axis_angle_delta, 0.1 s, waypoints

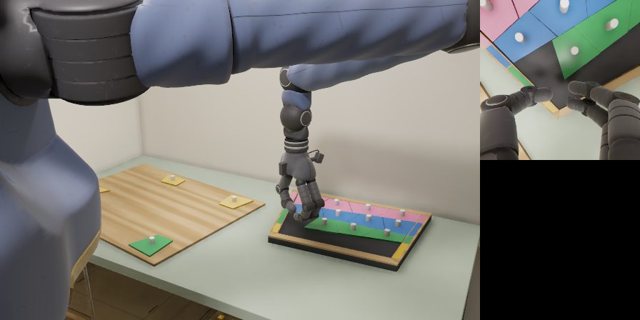R 608 -524 56, -1 -5 -100, -83 -56 4, 24, tips 0 -24 159, 15 22 160, -15 22 160. Base. Camera -517 -470 600, 94 8 -33, 8 -100 0

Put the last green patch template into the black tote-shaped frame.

position: -3.3 11.8 -0.1; rotation: 0.09 0.30 0.95 1.5; gripper: 2.4; thumb: 0.0 0.0 0.0; index: 0.0 0.1 0.0; middle: 0.0 -0.1 0.0
base: 0.0 0.0 0.0
